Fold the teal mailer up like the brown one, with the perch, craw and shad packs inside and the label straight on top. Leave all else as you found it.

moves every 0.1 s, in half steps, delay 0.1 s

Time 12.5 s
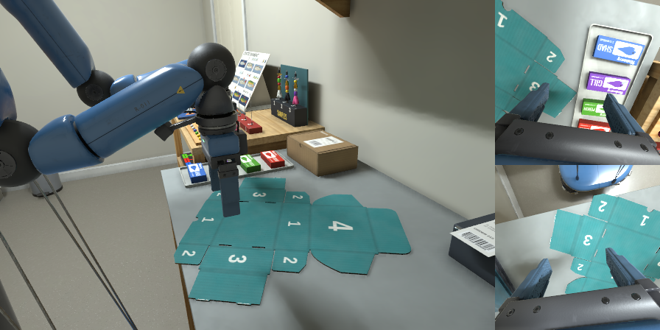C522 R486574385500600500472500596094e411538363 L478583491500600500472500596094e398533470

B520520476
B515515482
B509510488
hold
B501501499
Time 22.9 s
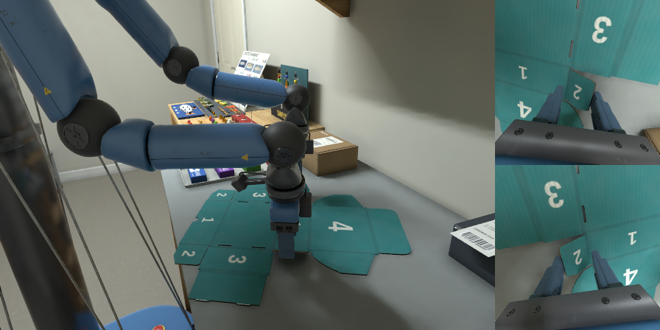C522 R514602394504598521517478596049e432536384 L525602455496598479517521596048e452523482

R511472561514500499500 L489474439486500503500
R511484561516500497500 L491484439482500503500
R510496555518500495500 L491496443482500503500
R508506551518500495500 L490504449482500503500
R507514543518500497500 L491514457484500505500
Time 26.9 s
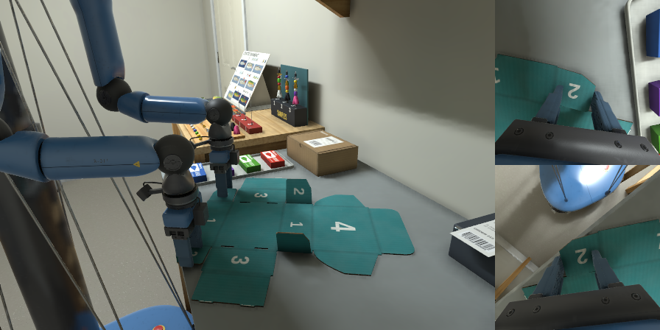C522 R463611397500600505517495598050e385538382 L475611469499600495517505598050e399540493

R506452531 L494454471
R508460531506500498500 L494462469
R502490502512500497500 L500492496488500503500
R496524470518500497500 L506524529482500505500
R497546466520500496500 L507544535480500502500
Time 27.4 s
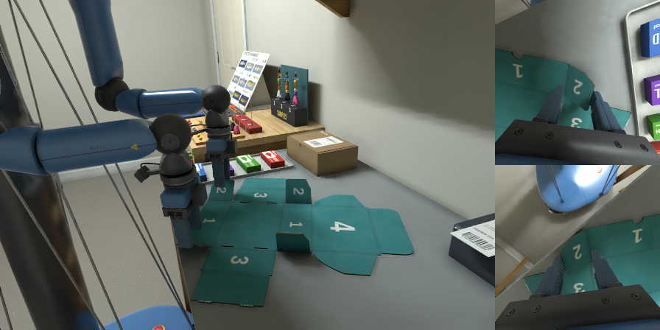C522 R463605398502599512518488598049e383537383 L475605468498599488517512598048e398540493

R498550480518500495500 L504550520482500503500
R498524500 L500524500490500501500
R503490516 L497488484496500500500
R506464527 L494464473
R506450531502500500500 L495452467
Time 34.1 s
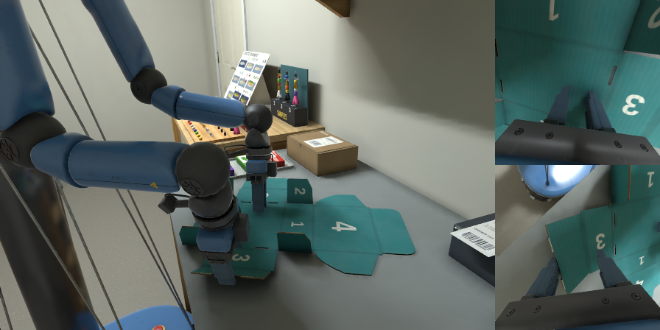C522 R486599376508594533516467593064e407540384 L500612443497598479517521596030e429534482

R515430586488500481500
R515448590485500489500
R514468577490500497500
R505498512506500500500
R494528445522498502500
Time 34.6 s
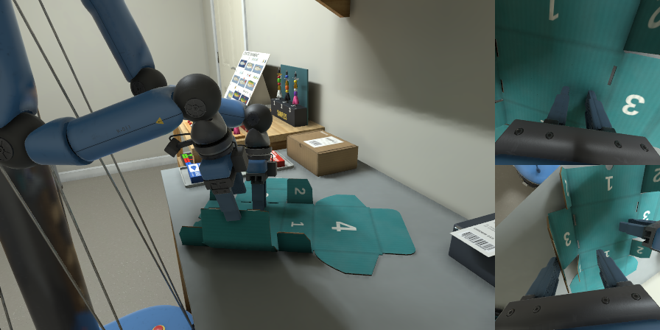C522 R490582397518596522513475596064e401540385 L500612443497598479517522596030e430534482

R490558423537496509500
R493570439547496516500
R503550488541498511500
R513520541528500502500
R513486567508500495500
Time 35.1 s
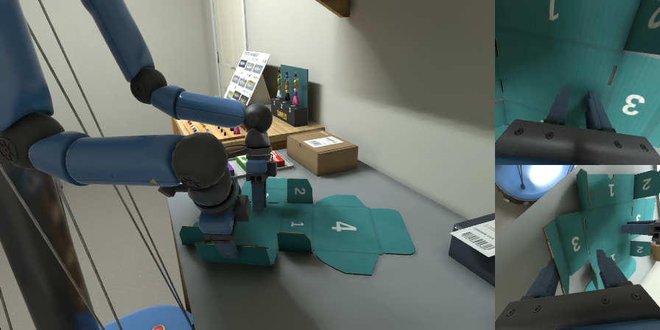C522 R488594387510584554514445582064e408540384 L500612443497598479517521596030e429534482

R510462573493500489500
R512464577483500491500
R514478579480500494500
R516494580484502499500
R518508578490502503500
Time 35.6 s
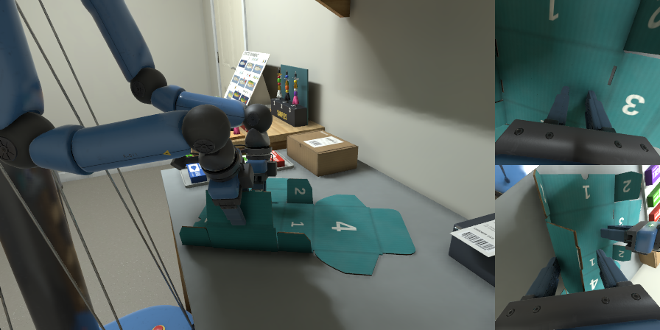C522 R491588405516587546511452587064e403540385 L500612443497598479517522596030e430534482

R516522572497500508500
R515528563501500510500
R509520537
R505506512
R502500500502500500500
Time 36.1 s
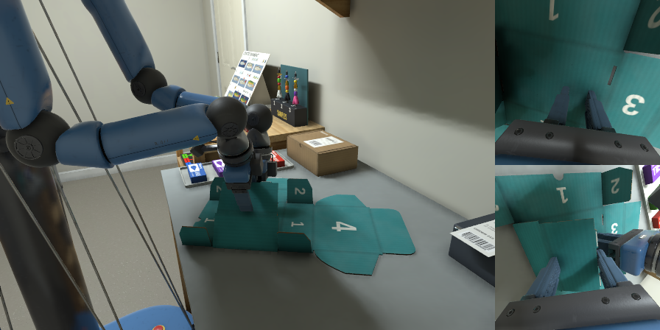C522 R494592423511590542514457589064e409540386 L500612443497598479517522596030e429534482

hold
hold
R502502500
R504504500
hold
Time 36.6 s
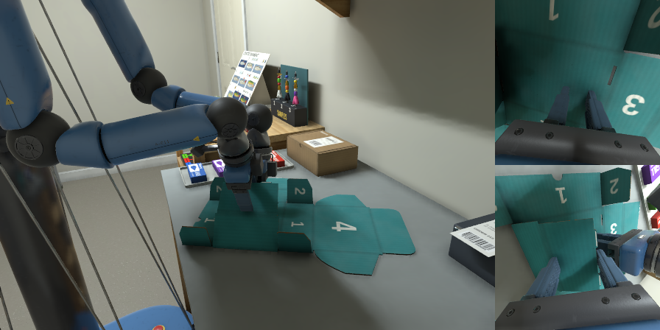C522 R494592423511590542514456589064e409540386 L500612443497598479517522596030e429534482

hold
R504502498
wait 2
R495486459497500494500
R489472419491500491500
R484488400484502497500
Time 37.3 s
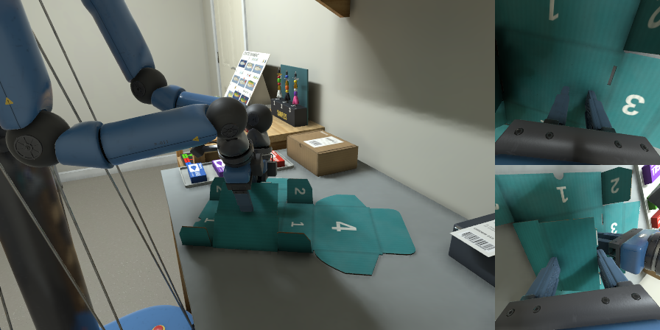C522 R494590420512590542513457589065e408540385 L500612443497598478517522596030e429534482

R484512402484502503500
R487526415491500509500
R484532428495500512500 L496506500
R447520456483500513500 L498470504
R403504478467500511500 L501432512498500502522
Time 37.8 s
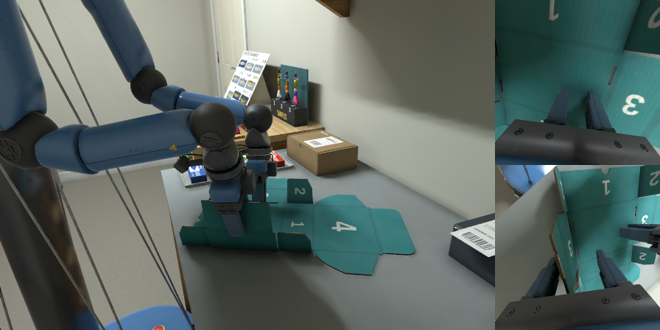C522 R490593396510594533515466593064e405540385 L500612443497598479517522596030e429534482

R382494492459500511500 L505430541502500500500
R389490503461500509466 L506452573506500498500
R442490543486500505500 L510478593508500499500
R499494584512500499500 L516496600510500499500
R544508596524500498500 L520506602510500499500
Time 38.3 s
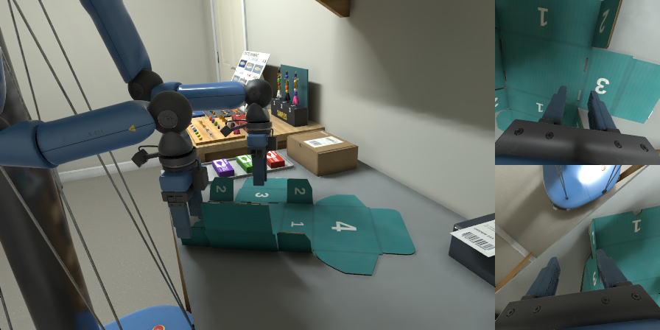C522 R465592399502600508517492598064e387538381 L502599460497598483517517597052e426536487

R571524584526500498500 L520506602510500499500
R584542551518500497500 L518504602512500499500
R589560519 L514510595512500497500
R592568502 L507542565
R587566497 L502570530504500500500
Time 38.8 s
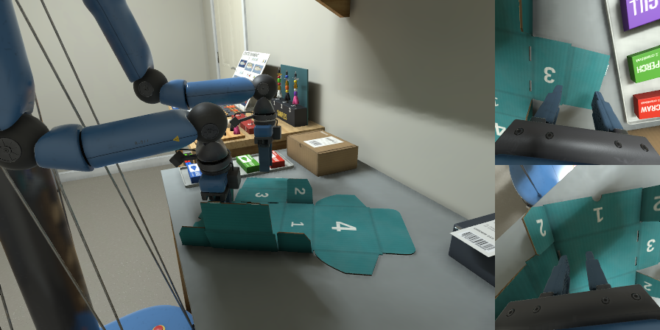C522 R483601414504598521517478596030e402540384 L507600484499600491517509598052e427536492

R556556497 L501566510
R524544498 L502544500
R504524498 L500520498
hold
L498504498500500500500
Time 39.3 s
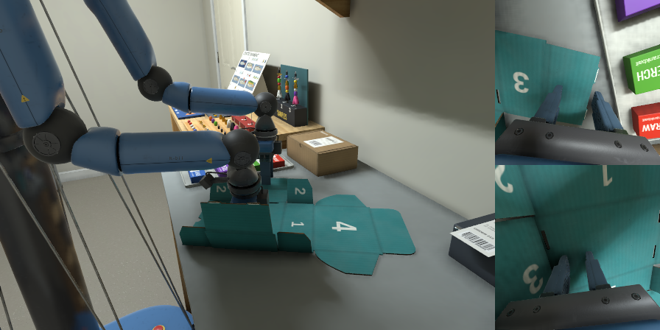C522 R495612413504598521517478596029e415539387 L507613489499600493517507598052e430535493

hold
hold
L497504488
L494504477
L494502479
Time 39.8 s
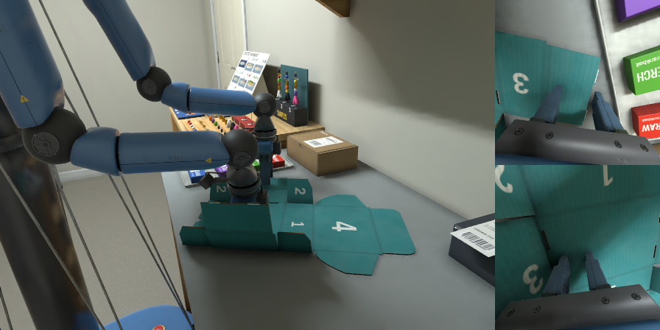C522 R495612413504598521516479596030e415540387 L506613487499600494518506598053e429535492

L497498488
L499492490
L499486488
L497472484
L498462480
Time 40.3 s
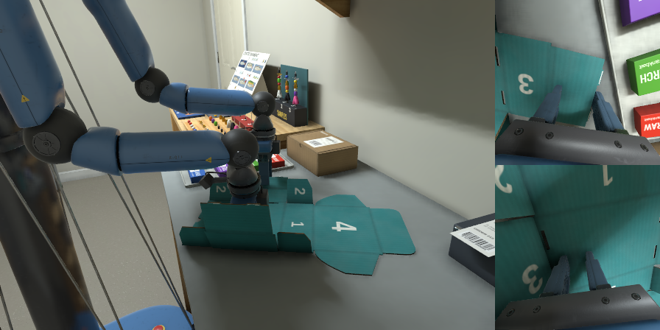C522 R495612413504598520516479596030e415540387 L506611486499600495517505598054e428536492

L496458472
L495458465
L493464459
L495476461494500502510
L500498496488500503500
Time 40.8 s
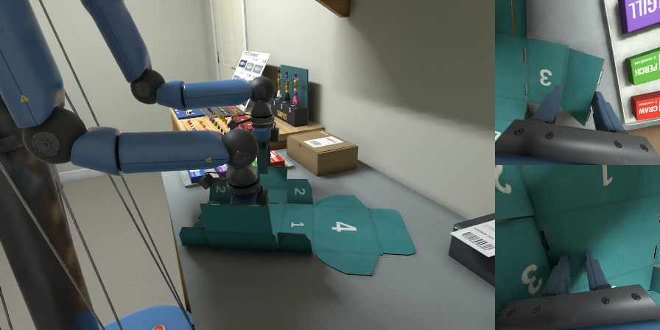C522 R494612413504598520516479596030e415540387 L505600481500600495517505598054e426536490

L507524533482500505500
L509558541478500504500
L508576531478500504500
L505552516486500503500
hold
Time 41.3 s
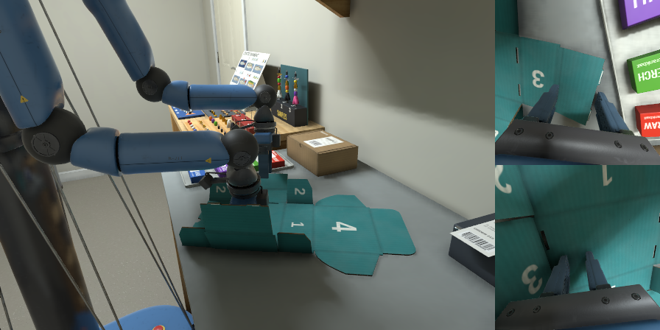C522 R494612413504598521516479596030e415540387 L506611487496598479517522596063e431534495

L500500498
hold
hold
hold
hold
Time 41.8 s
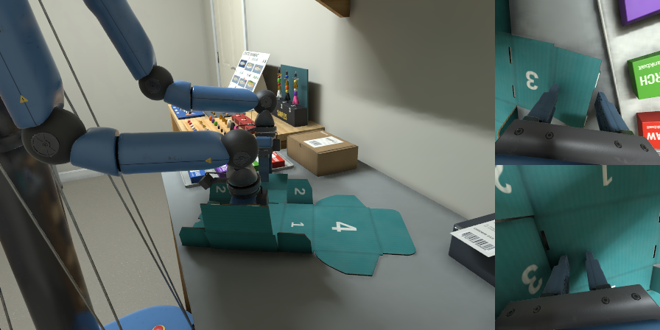C522 R494612413504598521516479596030e415540387 L506612487496598478517522596063e431534495

hold
L504502498
hold
hold
L501498486492500501500
L498490476484500503500
